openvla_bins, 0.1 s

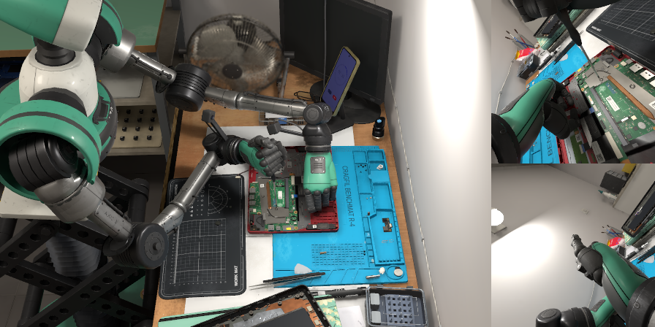R 104 -52 1550, 91 -34 -24, 0 56 -83, 0, tips 54 100 77, 23 46 56, 5 45 53, -12 42 46, -29 40 43. L 157 99 1698, 5 72 69, 3 -69 72, 1, tips 18 -35 106, 18 -59 108, 7 -43 74, -10 -40 65, -21 -39 59. Base. Camera 1246, -6 -73 -68

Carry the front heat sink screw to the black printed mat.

128 129 127 128 133 132 0 128 128 128 128 128 128 128 128 128 128 128 128 128 128 128 128 128 128 128 128 128 9 128 128 128 128 128 128 128 128 128 128 128 128 128 128 128 128 128 128
